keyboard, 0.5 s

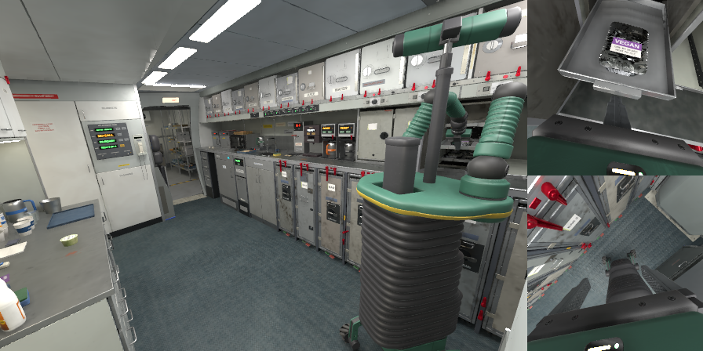R 1128 435 1051, 0 100 0, 17 0 -98, 110. L 1248 262 1342, 47 79 40, 65 0 -76, 0. Base. Camera 1557, -2 26 97, 100 7 0

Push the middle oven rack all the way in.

L> d44 w38 i2 l2
